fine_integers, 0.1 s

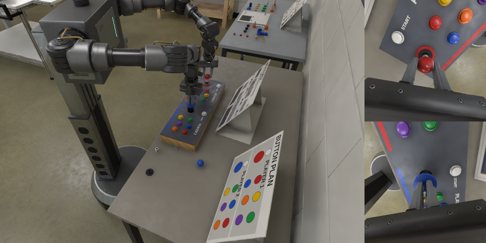R 501 -4 118, 0 0 -100, 96 -30 0, 8. L 591 261 114, 0 0 -100, -100 -6 0, 32. Base. Camera 540 -949 907, -7 71 -70, 100 8 -1
50127,-403,11835,-25264,-18632,11,796,59086,26082,11388,-22860,21519,-24,3218,0,0,0

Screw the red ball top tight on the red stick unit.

50159,-408,11865,-25261,-18631,16,31,59053,26001,11169,-16047,26994,-35,0,-2,0,-2
